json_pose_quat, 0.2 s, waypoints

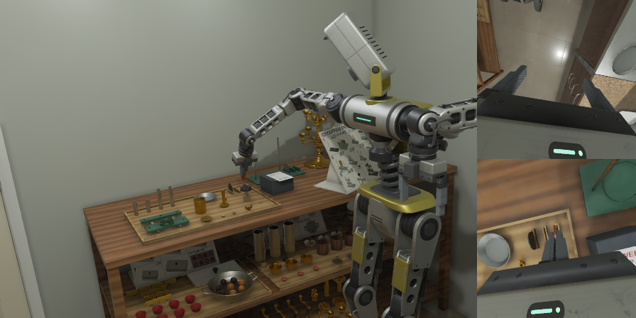R 301 -651 95, 0 -42 -91, -100 -1 0, 1. L 286 442 299, 0 0 -100, 0 100 0, 110. Base. Camera 1118 1277 774, -37 -89 -28, -91 40 -9
{"right": {"position": [0.301, -0.651, 0.095], "rotation": [0.153, 0.695, -0.686, 0.151], "gripper": 0.001}, "left": {"position": [0.286, 0.442, 0.299], "rotation": [0.000, 0.000, 1.000, 0.000], "gripper": 0.110}, "base": [0.000, 0.000, 0.000]}

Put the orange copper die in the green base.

{"right": {"position": [0.288, -0.653, 0.110], "gripper": 0.000}, "left": {"position": [0.286, 0.443, 0.299]}}
